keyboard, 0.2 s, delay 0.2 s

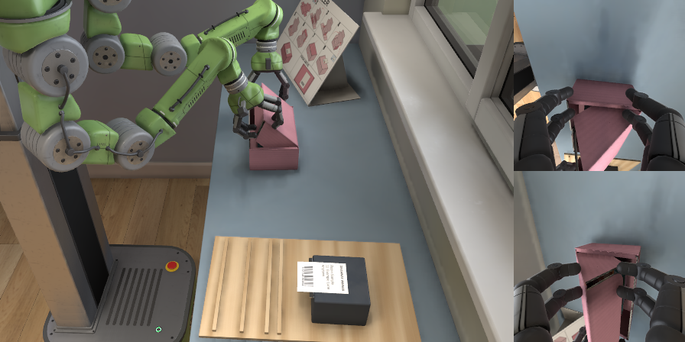R 21 759 1098, 47 88 1, -88 47 -1, 46, tips 19 -31 130, 18 31 131, -18 31 130, -18 -32 130. L 26 791 1304, 1 97 -26, 99 2 10, 75, tips 18 46 147, 18 -46 146, -18 -46 147, -18 45 147. Base. Camera 1623, 0 64 77, 100 0 0

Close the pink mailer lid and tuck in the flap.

R> middle 0 -1 1 ring 0 1 0 L> x1
